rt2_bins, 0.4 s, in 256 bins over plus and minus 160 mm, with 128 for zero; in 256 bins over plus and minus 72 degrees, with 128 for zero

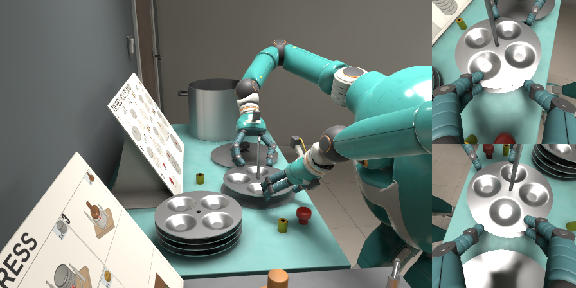R 413 -153 923, 9 66 -75, 100 -2 10, 69, tips 0 -43 145, 12 42 147, -12 45 146. L 399 22 922, 19 -64 -74, -98 -17 -11, 69, tips 0 43 145, 12 -42 147, -12 -45 146. Base. Camera 726 766 1356, -20 -91 -36, -98 22 -2

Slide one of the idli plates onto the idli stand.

0 127 116 132 128 128 128 123 128 128 128 128 128 128 128 127 128 125 140 132 128 128 128 122 128 128 128 128 128 128 128 129 128 128 128 128
